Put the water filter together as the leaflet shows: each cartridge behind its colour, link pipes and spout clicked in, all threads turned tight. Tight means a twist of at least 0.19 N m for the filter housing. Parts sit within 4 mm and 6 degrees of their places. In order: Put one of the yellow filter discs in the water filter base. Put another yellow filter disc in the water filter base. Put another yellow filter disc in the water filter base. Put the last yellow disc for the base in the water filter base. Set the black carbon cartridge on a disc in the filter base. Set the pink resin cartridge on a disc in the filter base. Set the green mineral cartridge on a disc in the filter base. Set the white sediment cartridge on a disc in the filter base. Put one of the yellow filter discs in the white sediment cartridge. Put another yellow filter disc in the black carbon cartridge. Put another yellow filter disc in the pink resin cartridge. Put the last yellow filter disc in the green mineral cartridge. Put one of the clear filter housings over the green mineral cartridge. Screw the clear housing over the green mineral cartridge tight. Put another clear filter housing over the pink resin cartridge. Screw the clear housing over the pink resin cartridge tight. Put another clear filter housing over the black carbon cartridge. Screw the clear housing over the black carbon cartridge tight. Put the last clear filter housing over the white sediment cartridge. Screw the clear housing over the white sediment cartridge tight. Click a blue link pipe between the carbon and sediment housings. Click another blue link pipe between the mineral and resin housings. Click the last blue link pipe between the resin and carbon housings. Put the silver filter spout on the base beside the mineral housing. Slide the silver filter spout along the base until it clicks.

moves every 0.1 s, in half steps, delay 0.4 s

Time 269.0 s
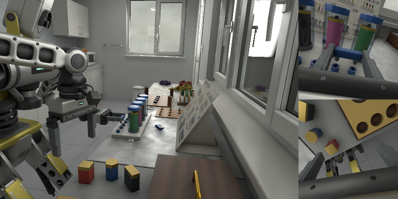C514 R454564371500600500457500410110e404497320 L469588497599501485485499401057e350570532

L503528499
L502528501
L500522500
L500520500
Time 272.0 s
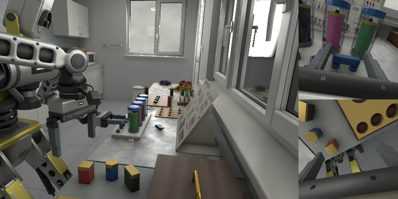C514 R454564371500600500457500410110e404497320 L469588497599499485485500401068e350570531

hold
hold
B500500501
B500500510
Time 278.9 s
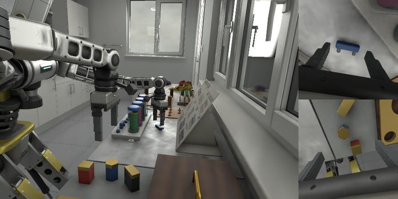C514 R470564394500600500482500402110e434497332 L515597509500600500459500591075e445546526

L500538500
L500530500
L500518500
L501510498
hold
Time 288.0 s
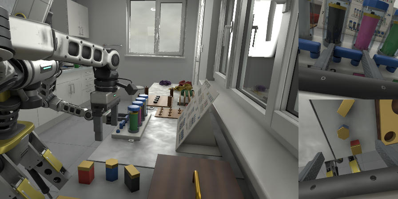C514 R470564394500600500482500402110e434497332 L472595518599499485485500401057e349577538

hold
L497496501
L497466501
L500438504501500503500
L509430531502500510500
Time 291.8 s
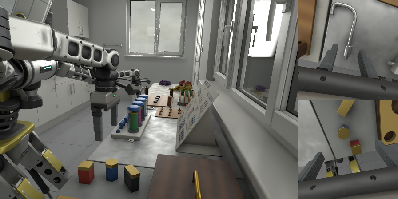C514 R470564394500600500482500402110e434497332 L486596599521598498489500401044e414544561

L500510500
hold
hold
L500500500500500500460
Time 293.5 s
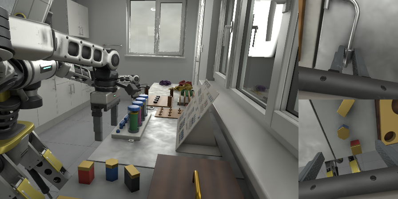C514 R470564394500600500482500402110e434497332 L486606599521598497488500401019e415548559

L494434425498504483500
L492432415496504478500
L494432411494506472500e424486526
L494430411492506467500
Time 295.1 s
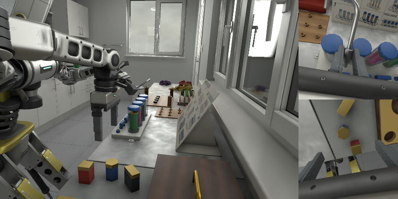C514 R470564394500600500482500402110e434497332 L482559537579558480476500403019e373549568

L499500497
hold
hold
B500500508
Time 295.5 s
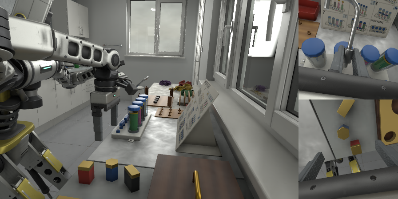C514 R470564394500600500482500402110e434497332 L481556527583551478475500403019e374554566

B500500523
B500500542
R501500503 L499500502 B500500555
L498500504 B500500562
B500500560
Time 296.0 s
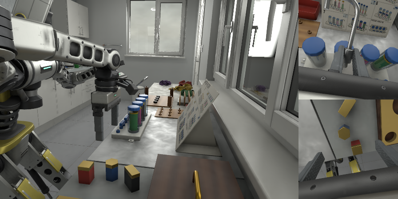C514 R471564397500600500485500401110e437497334 L479556530584551481477500403019e370554566

B500500550
L501500498 B500500535
B500500516
R499500497 L504500497
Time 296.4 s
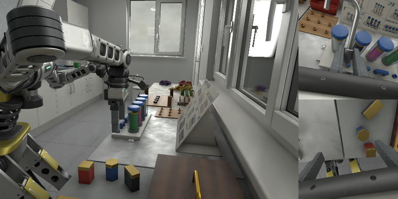C514 R478564415500600500502500400110e455497347 L462556547586551495494500400019e349554564

hold
hold
hold
L507504470500506500500
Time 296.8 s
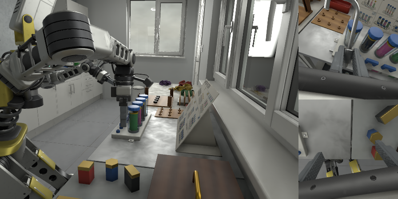C514 R479564421500600500508500400110e461497352 L455557552586551501501500400019e341554562

L513510437499514497500
L518514422500518487500
L520516418497520476500
L517518423496520469500
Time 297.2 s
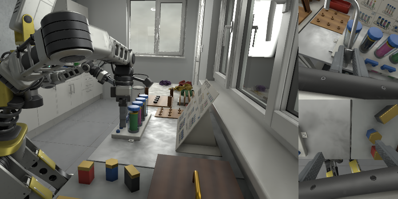C514 R479564421500600500508500400110e461497352 L456557550586552499499500400019e343554562

L514520429495518466500
L513522432493516465500
L513524432492514464500
L513526428490514463500
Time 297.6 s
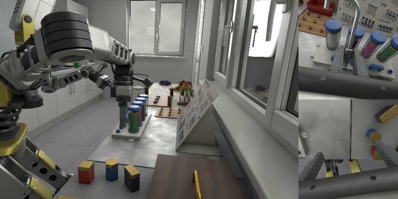C514 R479564421500600500508500400110e461497352 L460560535590541488487500401019e344560559

L511528422489514465500
L509532417489514465500
L508536410488514467500
L508542403489512469500
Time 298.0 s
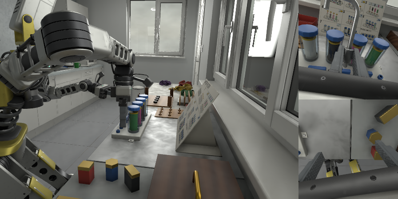C514 R479564421500600500508500400110e461497352 L463565518596512474474500403019e341574547

L505542399491510473500
L502540404492508480500
L501540415494508486500
L503542438496506491500
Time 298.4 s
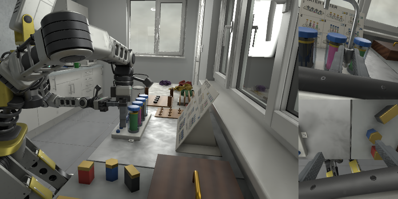C514 R479564421500600500508500400110e461497352 L465572501593488466466500406019e344578543

L501540464
L501524485
L500508496500500500500
hold
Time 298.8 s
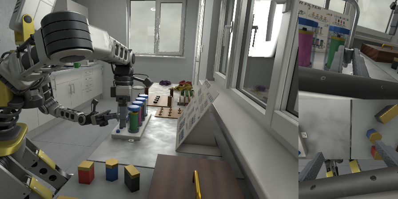C514 R479564421500600500508500400110e461497352 L466582481588473462460500408019e354587533

hold
L499510502
L499520502
L499526502
L500526500
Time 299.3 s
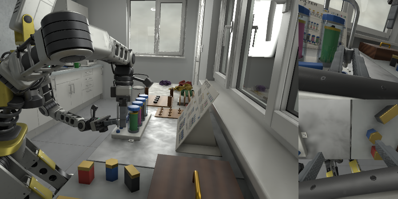C514 R479564421500600500508500400110e461497352 L466586479588473462460500408019e354587532

L502522501
L502522501
L503524499
hold
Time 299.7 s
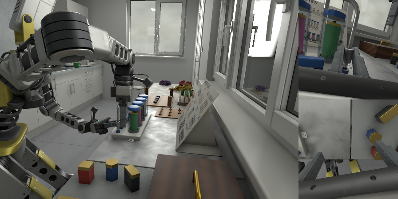C514 R479564421500600500508500400110e461497352 L466589479588472462460500408019e355588532

hold
hold
L502510501
L502498501
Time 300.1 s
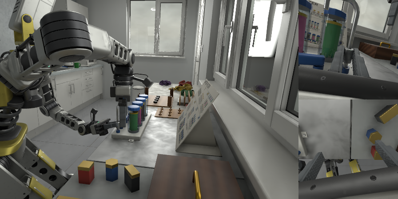C514 R479564421500600500508500400110e461497352 L466589479587469462460500408019e356588532

L500484500
L500472500
L500478500
hold
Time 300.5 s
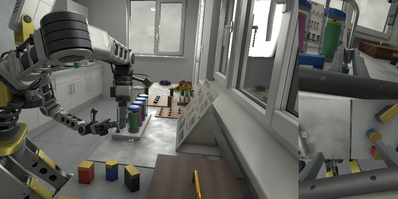C514 R479564421500600500508500400110e461497352 L466589479588471462460500408019e356588532

hold
hold
L497510501499500497500
L495518502500500496500
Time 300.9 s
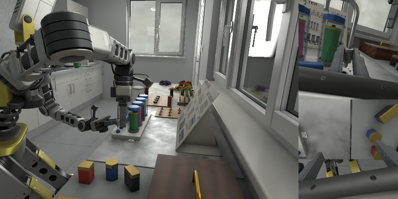C514 R479564421500600500508500400110e461497352 L466586479588473462460500408019e354587532

L496526500e508498506
L498526499
L500522500
L502522501
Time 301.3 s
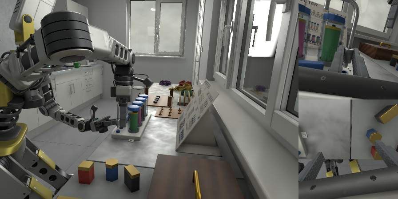C514 R479564421500600500508500400110e461497352 L466587479588471462460500408019e355587532

hold
hold
L502510501
L502496501
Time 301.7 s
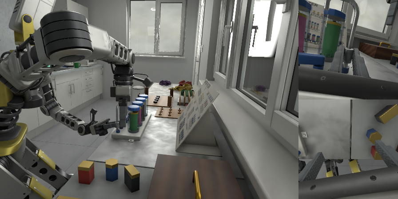C514 R479564421500600500508500400110e461497352 L465589479587468462460501408019e356587533

L502482501
L500472500
L498480499
hold
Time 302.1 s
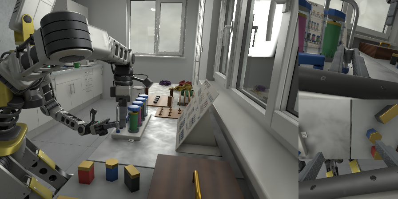C514 R479564421500600500508500400110e461497352 L465589479587470462460501408019e356587533

hold
hold
L500510500
L497520501
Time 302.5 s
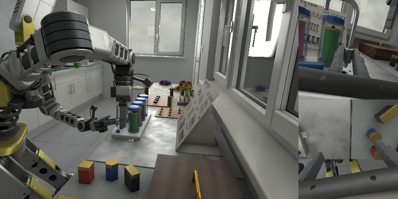C514 R479564421500600500508500400110e461497352 L465585479588471462460501408019e354587533

L497526501
L498526499
L501522498
L501522498
hold
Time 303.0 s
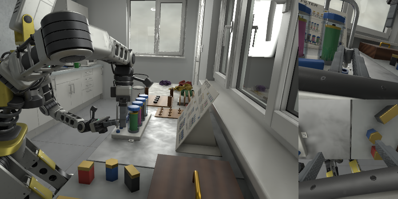C514 R479564421500600500508500400110e461497352 L465588479588471462460501408019e355587533

hold
L503510499
L503496499
L501482498
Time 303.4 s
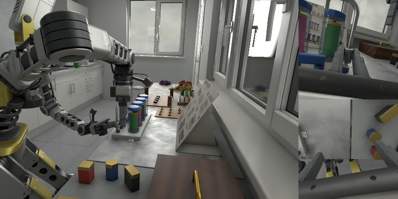C514 R479564421500600500508500400110e461497352 L465589480587468462460501408019e356587533

L500472500
L500480500
hold
hold
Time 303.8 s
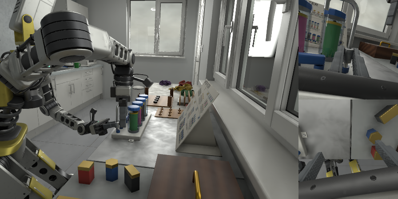C514 R479564421500600500508500400110e461497352 L465589479588471462460501408019e355587533

hold
R500498469e485524472 L500474491500504504500
R504496437e467546442 L502454483503510511500
R504498414 L501462476509516518500
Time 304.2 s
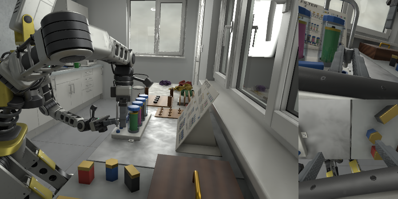C514 R479564421500600500508500400110e461497352 L465585479588471462460501408019e354587533

R503500411 L500484473513520523500
R504502423 L501498471514524525500
R504504441 L500504473517526524500
R502502470 L499506475518526525500
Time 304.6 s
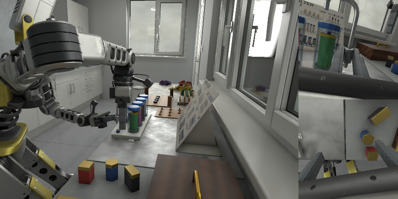C514 R480563410500600501508501400110e455505342 L465579476587479455454500411019e354585535

L499506477519524524500
R500500500 L498506478520524522500
L497508480520524522500e565450545
L498508483521524520500e566448538
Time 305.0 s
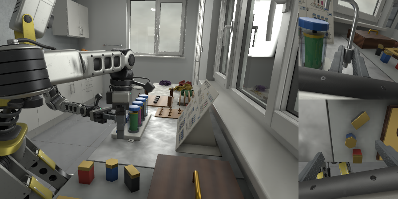C514 R481564397500600501508501400110e446513334 L465579470579501439439500421019e363579545

L496506482524524519500
L497506485524524519500
L496506482524526519500
L495506484526526516500
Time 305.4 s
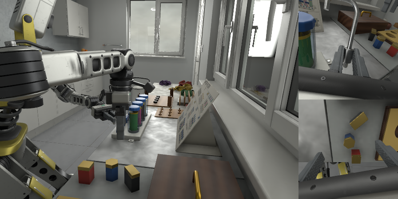C514 R481564397500600500508500400110e446513334 L465581467568520429428500431019e373572553

L497504485527524514500
L496504487527524514500
L496506487527524514500
L496506487528524512500
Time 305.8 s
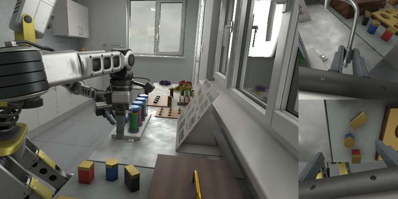C514 R481564397500600500508500400110e446513334 L464582463550542424416500445019e386561558

L497506489528524510500
L497504489529524508500
L497504489528522508500
L497506489529522506500
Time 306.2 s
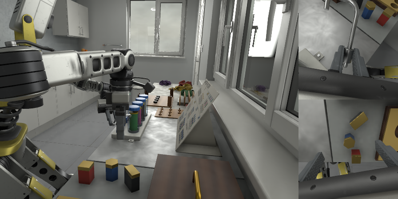C514 R481564397500600500508500400110e446513334 L463584460529563428407500463019e402553555

L499508488529524506500
L499512488529524504500
L499518488530524502500
L499520488531524500500
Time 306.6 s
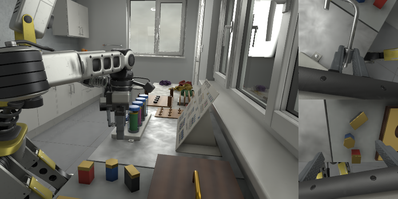C514 R481564397500600500508500400110e446513334 L462585458513579439402501480019e413547549

L500522487530522500500
L501520485528522499500
L501520485526520498500
L503526486520516497500
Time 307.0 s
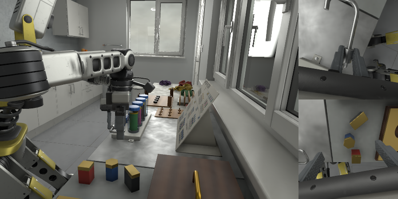C514 R481564397500600500508500400110e446513334 L462588455501591458400500499019e424541540

L504532488513510497500
L501522494
hold
L500500500500500500500
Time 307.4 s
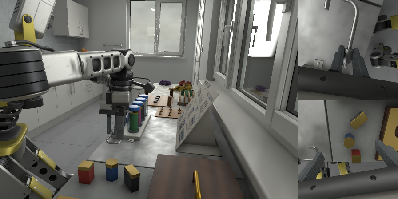C514 R481564397500600500508500400110e446513334 L463592452497596474401500512019e429538531

hold
hold
L498512499
L499528497499502502500
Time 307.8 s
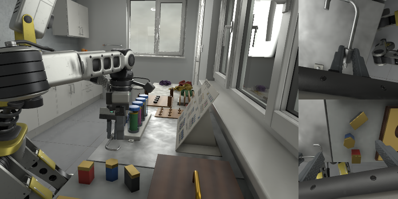C514 R481564397500600500508500400110e446513334 L463596451497597478401500515019e431539527

L499538497
L500536500500500500500
L500526500
L500512500e500500500
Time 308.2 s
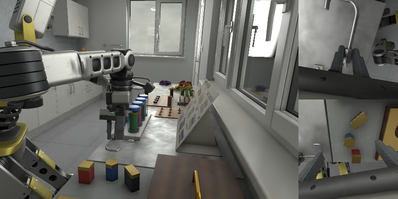C514 R481564397500600500508500400110e446513334 L463598451497597478401500515019e431540527

L500504500
hold
hold
L500500500500500500516
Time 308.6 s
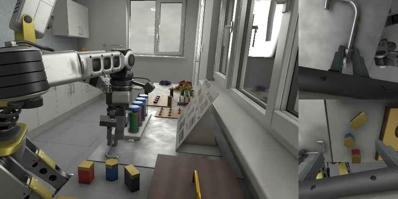C514 R481564397500600500508500400110e446513334 L463605451496597478401500516019e430543526

hold
hold
hold
L500494500
L500472500
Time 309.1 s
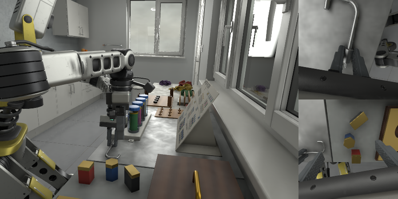C514 R481564397500600500508500400110e446513334 L463605451496597478401500516027e430543526

L500446500
L499432502510500498500
L501432503520500497510
R501500498 L500456500527500496500
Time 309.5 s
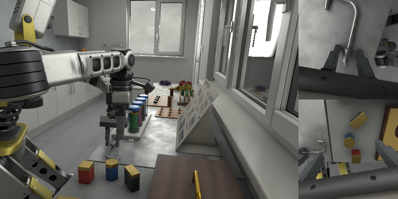C514 R481564397500600500508500400110e446513334 L463604451496597478401500516035e430543526

L501484503531500496500
L501502503534500495500
L502508505535500493500
L501510503531500493500
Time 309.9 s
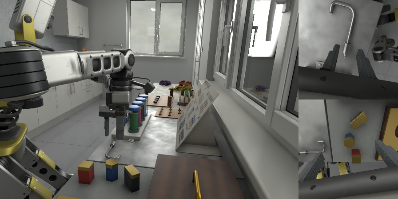C514 R481564397500600500508500400110e446513334 L463590451498599487401500516045e434533523

L501510503527500496500e509486453
L499520502522500498500e506496458
L500528500514500498500e503504468
L500522500
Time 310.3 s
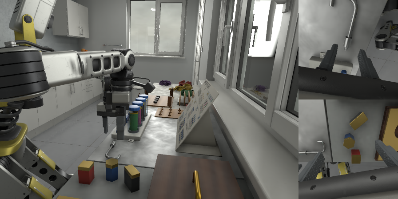C514 R481564397500600500508500400110e446513334 L463590452501600509401500515045e437529514

L500508500501500498500
hold
hold
L496514500500502500500
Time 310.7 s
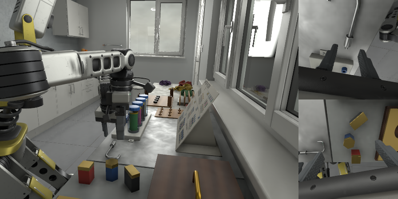C514 R481564397500600500508500400110e446513334 L463594452503597525401499515045e438528506

L492528498500504500500
L492532498500504500500
L496528498
L500526500
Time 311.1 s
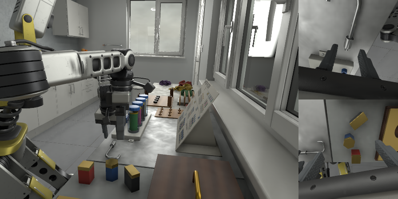C514 R481564397500600500508500400110e446513334 L463595452504597525401500515045e438528505

L500524500
L500518500
L500510500
L502504501
